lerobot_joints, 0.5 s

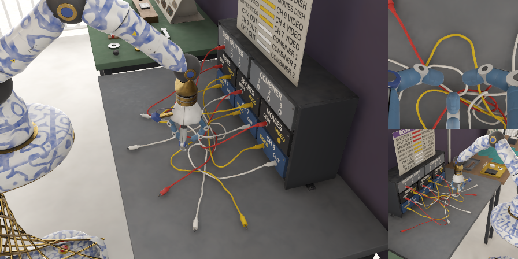R joints 24 44 17 92 -15 48 -65, 551 -106 899, -2 1 -100, 44 90 0, 28, tips 0 -22 132, 19 11 133, -19 11 132. Torso joints 570. Base. Camera 315 -970 1628, 23 76 -60, 96 -30 -1
{"j1.pos": 24.0, "j2.pos": 43.8, "j3.pos": 16.6, "j4.pos": 92.4, "j5.pos": -15.1, "j6.pos": 47.6, "j7.pos": -64.9, "grip.pos": 20, "thumb_x.pos": 0.0, "thumb_y.pos": -22.0, "thumb_z.pos": 132.4, "index_x.pos": 18.9, "index_y.pos": 10.9, "index_z.pos": 132.6, "middle_x.pos": -19.1, "middle_y.pos": 11.0, "middle_z.pos": 132.3, "t1.pos": 570.4, "forward.pos": 0.0, "left.pos": 0.0, "turn_left.pos": 0.0}

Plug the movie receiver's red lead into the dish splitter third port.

{"j1.pos": 20.9, "j2.pos": 52.6, "j3.pos": 10.9, "j4.pos": 82.4, "j5.pos": -21.6, "j6.pos": 64.2, "j7.pos": -110.0, "grip.pos": 19, "thumb_x.pos": 0.0, "thumb_y.pos": -21.9, "thumb_z.pos": 132.4, "index_x.pos": 19.0, "index_y.pos": 10.9, "index_z.pos": 132.6, "middle_x.pos": -19.3, "middle_y.pos": 10.3, "middle_z.pos": 132.2, "t1.pos": 569.5, "forward.pos": 0.0, "left.pos": 0.0, "turn_left.pos": 0.0}
